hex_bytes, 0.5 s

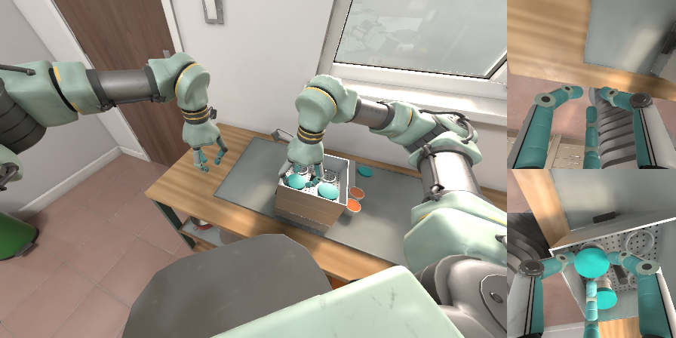R 133 391 332, 0 100 0, 92 0 39, 56, tips 0 -36 147, 31 18 147, -31 18 147. L -137 364 371, 0 100 -1, 95 0 31, 31, tips 0 23 146, 21 -12 147, -20 -12 146. Base. Camera 1297, 0 73 69, 100 0 0

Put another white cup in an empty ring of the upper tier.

7D18C15DA8047F98EC8BA8007CF8038318197FF7D28157FF800800800800800800C89800800800800800800800800800800800800
